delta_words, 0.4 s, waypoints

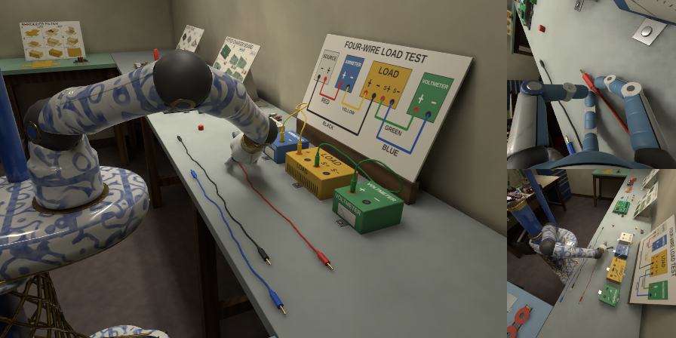R -53 459 1055, -30 60 74, 22 80 -56, 13, tips 0 -13 128, 15 5 145, -14 5 145. Base. Camera 474, 0 43 91, 100 0 0

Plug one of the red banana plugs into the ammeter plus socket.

R down 8 away 1 tipaway 0 close 11t500480507i489497487m511497487 B500500500
